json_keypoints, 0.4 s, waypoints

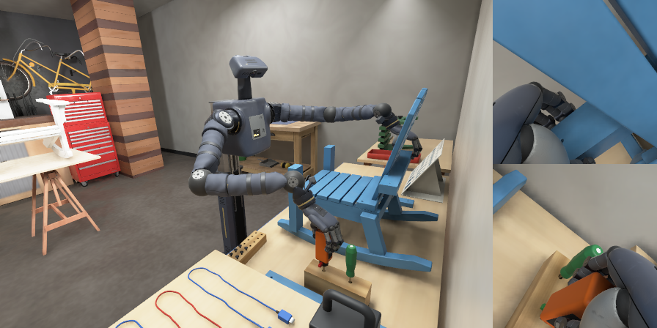R 595 -336 174, 0 0 -100, 100 -4 0, 36, tips 17 22 124, 20 73 125, 3 72 125, -13 71 122, -27 68 109. L 736 239 328, 3 0 -100, -100 8 -3, 43, tips 16 -18 124, 20 -76 126, 4 -76 126, -13 -75 122, -28 -86 110. Base. Camera 825 -990 664, -60 74 -30, 79 61 -7
{"right": {"points": [595.7, -335.0, 294.1, 567.7, -334.6, 174.1, 623.2, -336.6, 174.0], "thumb": [16.8, 22.0, 124.1], "index": [20.4, 72.9, 125.3], "middle": [3.5, 72.1, 124.9], "ring": [-12.8, 71.1, 121.7], "little": [-27.5, 68.0, 109.3]}, "left": {"points": [733.0, 239.3, 448.2, 704.8, 241.6, 327.4, 768.0, 236.7, 329.2], "thumb": [15.6, -17.7, 124.2], "index": [19.9, -76.3, 125.7], "middle": [4.1, -75.8, 125.6], "ring": [-13.3, -75.0, 122.2], "little": [-27.8, -86.3, 110.1]}, "base": [0.0, 0.0, 0.000]}

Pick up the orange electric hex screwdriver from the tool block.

{"right": {"points": [594.6, -335.3, 342.5, 574.4, -335.1, 222.5, 615.0, -336.5, 222.6], "thumb": [15.2, 50.1, 115.5], "index": [20.4, 54.3, 120.8], "middle": [4.6, 62.7, 122.5], "ring": [-12.4, 67.1, 120.6], "little": [-27.4, 67.9, 109.2]}, "left": {"points": [729.9, 238.8, 451.9, 711.7, 240.9, 330.9, 759.8, 235.5, 333.2], "thumb": [12.9, -60.6, 107.2], "index": [19.7, -47.3, 117.2], "middle": [4.9, -62.1, 120.9], "ring": [-13.1, -66.9, 120.1], "little": [-27.9, -87.8, 109.4]}}
